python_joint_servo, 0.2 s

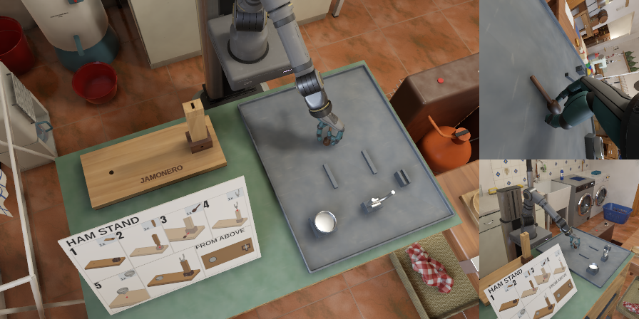R joints 22 13 31 118 29 13 -77, 513 86 22, 26 -22 -94, 64 77 0, 18, tips 13 18 104, 13 61 105, 5 36 62. Torso joints 463. Base. Camera 896 -355 1087, -36 14 -92, 34 94 1
arm.servo_j([0.390, 0.229, 0.539, 2.059, 0.506, 0.226, -1.352])
arm.gripper.move(0.018)
arm.move_thumb(0.013, 0.018, 0.104)
arm.move_index(0.013, 0.061, 0.105)
arm.move_middle(0.005, 0.036, 0.062)
torso.move(0.463)
base.move(0.000, 0.000, 0.000)

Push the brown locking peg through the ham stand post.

arm.servo_j([0.391, 0.302, 0.482, 1.930, 0.559, 0.455, -1.338])
arm.move_index(0.013, 0.060, 0.105)
